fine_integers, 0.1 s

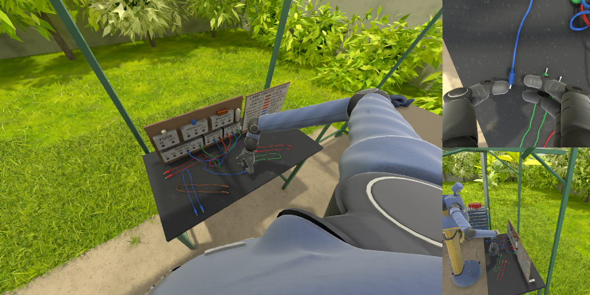R 581 -416 45, 0 0 -100, 100 -10 0, 24, tips 0 -24 159, 15 23 160, -15 23 160. Base. Head -23 49. Camera 128 -40 909, 60 -26 -76, -40 -92 0
58073,-41648,4525,-23236,-21122,-58,2448,0,-2426,15905,1517,2278,15993,-1517,2267,16046,0,0,0,-4066,8513

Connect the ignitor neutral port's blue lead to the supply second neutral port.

57218,-41394,4078,-23899,-20365,-46,2417,0,-2435,15915,1517,2257,15989,-1517,2303,16011,5,4,-1,-4057,8513
